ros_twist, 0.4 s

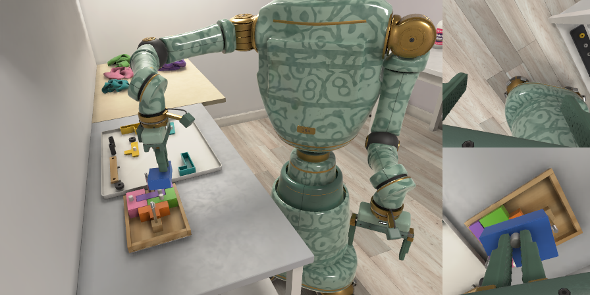R 554 -271 936, -1 0 -100, 90 45 -1, 11. L 402 254 709, 0 0 -100, 0 -100 0, 110. Base. Camera 1073 196 1373, -75 -42 -51, -45 89 -7

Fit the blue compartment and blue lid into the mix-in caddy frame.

right_twist: {linear: {x: 0.013, y: 0.034, z: -0.007}, angular: {x: -0.01, y: -0.01, z: 0.47}}
right_gripper: {position: 0.000}
left_twist: {linear: {x: 0.000, y: 0.000, z: 0.000}, angular: {x: 0.00, y: 0.00, z: 0.00}}
left_gripper: {position: 0.110}
cmd_vel: {linear: {x: 0.000, y: 0.000}, angular: {z: 0.000}}
